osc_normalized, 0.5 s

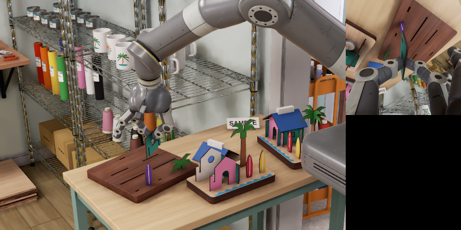R 536 371 177, 28 -14 -95, 73 67 12, 0, tips 0 -10 175, 30 95 176, 0 10 177, -30 100 175. Camera -804 1005 837, 82 -43 -38, -48 -88 -4

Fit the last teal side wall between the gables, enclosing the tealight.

[-0.241, -0.247, 0.003, -0.009, 0.002, 0.540, 1.00, 0.000, 0.000, 0.000, 0.000, 0.000, 0.000, 0.000, 0.000, 0.000, 0.000, 0.000, 0.000]
